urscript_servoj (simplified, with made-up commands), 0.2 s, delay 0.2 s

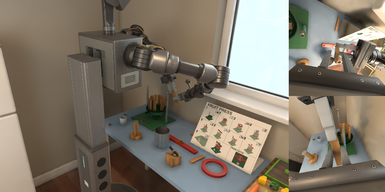R joints 74 45 -111 96 -13 24 -126, 500 -129 1034, 0 86 -51, 100 0 0, 23. L joints 97 3 -121 93 -28 5 2, 500 -94 1077, 0 -51 -86, 0 -86 51, 35. Torso joints 924. Base. Camera -642 -1034 1667, 62 67 -40, 74 -68 1
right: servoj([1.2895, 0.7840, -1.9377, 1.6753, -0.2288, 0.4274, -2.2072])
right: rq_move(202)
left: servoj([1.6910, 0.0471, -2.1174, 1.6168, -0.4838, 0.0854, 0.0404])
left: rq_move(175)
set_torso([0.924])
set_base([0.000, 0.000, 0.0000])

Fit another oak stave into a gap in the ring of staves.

right: servoj([1.2889, 0.7843, -1.9377, 1.6734, -0.2282, 0.4301, -2.2079])
right: rq_move(255)
left: servoj([1.6855, 0.0423, -2.1181, 1.6099, -0.4838, 0.0832, 0.0382])
left: rq_move(255)
